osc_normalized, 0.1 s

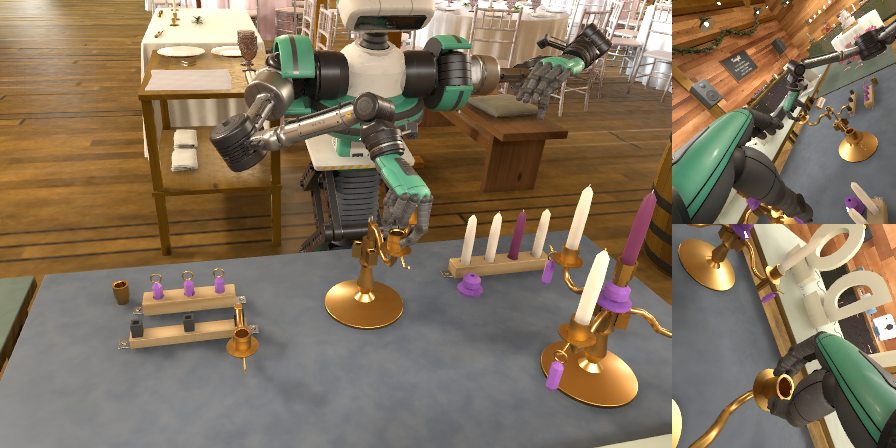R 631 -105 249, 17 -22 -96, 84 54 3, 24, tips 15 24 125, 23 62 125, 7 63 126, -10 43 56, -22 42 51. L 382 264 392, 25 -44 -87, -43 75 -50, 96, tips 15 12 123, 21 -106 124, 4 -106 125, -13 -107 122, -28 -104 102. Base. Camera 1386 -409 716, -85 21 -49, 22 97 4

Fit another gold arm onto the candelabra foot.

[0.001, -0.001, -0.005, 0.000, 0.000, 0.000, 0.81, 0.000, 0.000, 0.000, 0.000, 0.000, 0.000, 0.000, 0.000, 0.000, 0.000, 0.000, 0.000, 0.000, 0.000, 0.000, 0.000, 0.000, 0.000, 0.000, 0.000, 0.000, -1.00, 0.000, 0.000, 0.000, 0.000, 0.000, 0.000, 0.000, 0.000, 0.000, 0.000, 0.000, 0.000, 0.000, 0.000, 0.000, 0.000, 0.000, 0.000]
